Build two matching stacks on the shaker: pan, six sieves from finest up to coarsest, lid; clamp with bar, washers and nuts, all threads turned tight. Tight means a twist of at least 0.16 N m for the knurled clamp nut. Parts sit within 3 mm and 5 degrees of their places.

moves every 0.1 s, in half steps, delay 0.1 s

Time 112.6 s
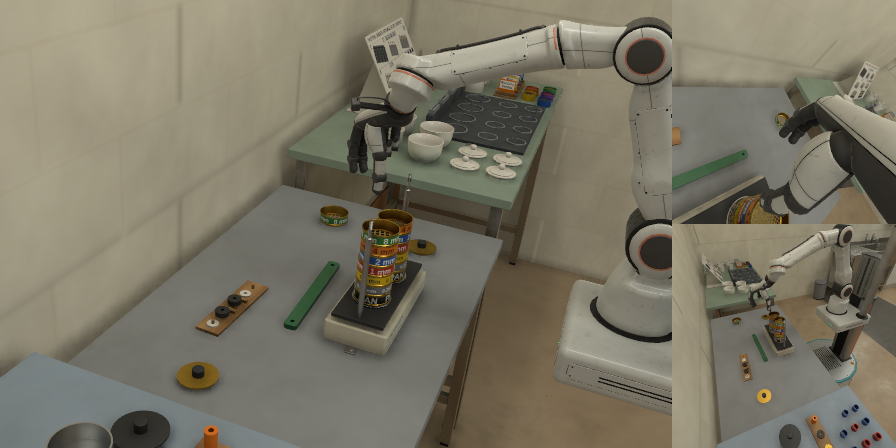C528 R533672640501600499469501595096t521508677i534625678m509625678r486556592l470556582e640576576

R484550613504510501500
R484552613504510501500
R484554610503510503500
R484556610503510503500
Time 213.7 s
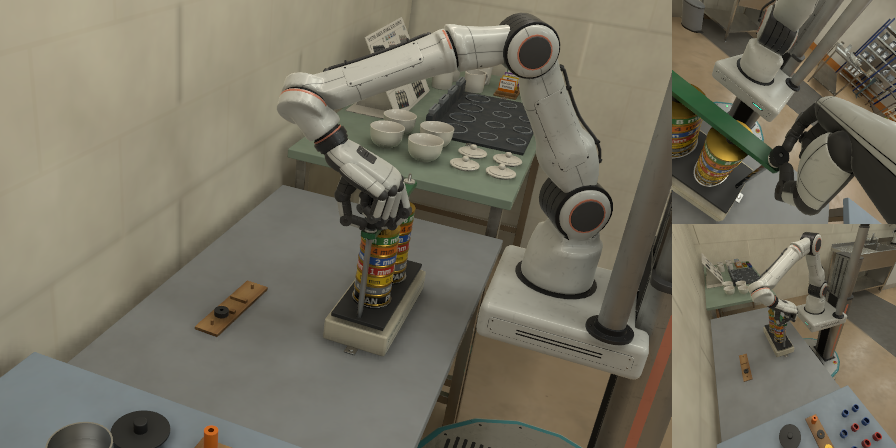C528 R534675576506600500596494472006t517547653i527584654m509564589r485561579l469559572e595582594

R504498513500524503500
R504498513499524501500
R504498513499522501500
R505498511499514501500
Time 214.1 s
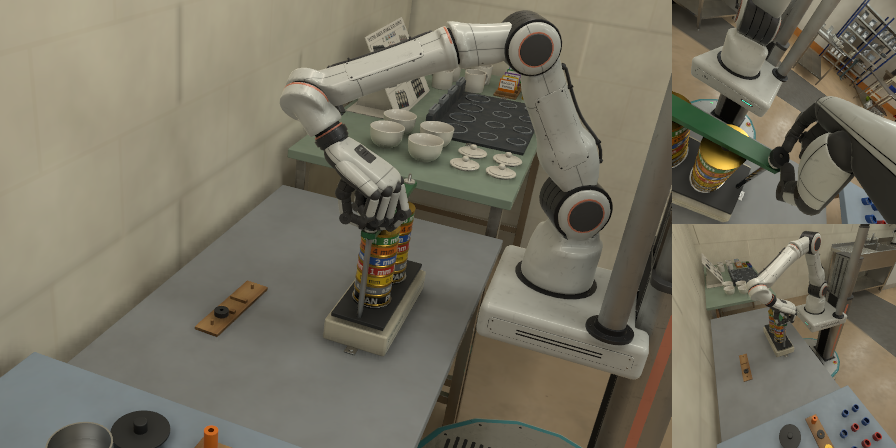C528 R534675576506600499590494456005t515548653i527584654m509564589r485561579l469559572e597581596

R505498511
hold
hold
R505496511t506505498i500495498
Rt500500499i500499500
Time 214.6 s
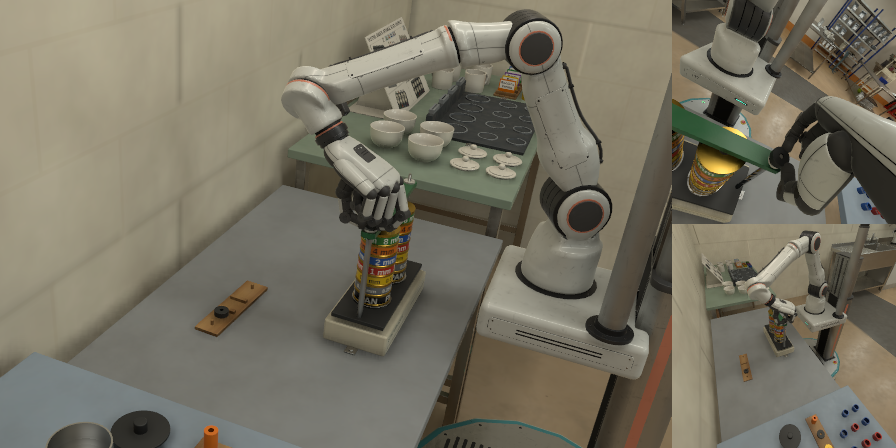C528 R534675576506600499588494453005t515548653i527584654m509564589r485561579l469559572e597581596

R505496511t500499500i500501500
R504494510t501499500i500502500
R504490507t502499500i500502499
R503484506t503498499i500502499
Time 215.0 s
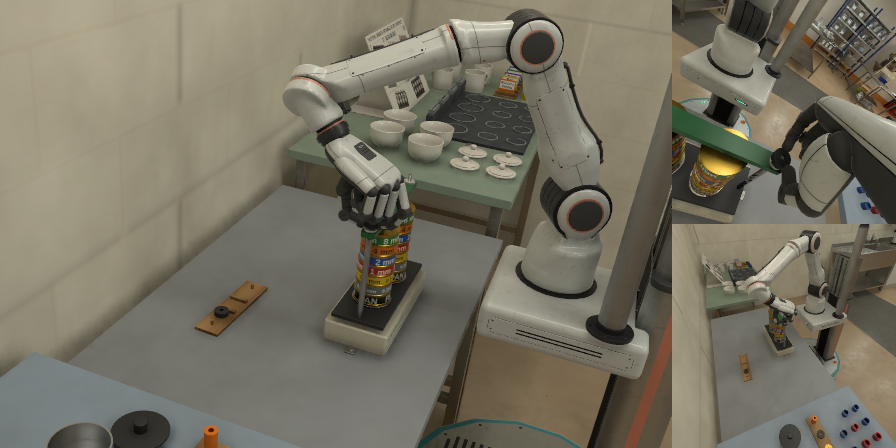C528 R535674577506600499588494452010t512544654i527586655m509564589r485561579l469559572e598581596

R503462506499498501500t507492500i499509500m500499506r500498505l501498505
R501442510500492500500t508492501i498508502m500499508
R495438532501476501500t509494502m500499508r500498510l501497508
R486444561500460500500t505499501i498502501m500500508r500499507l500499505
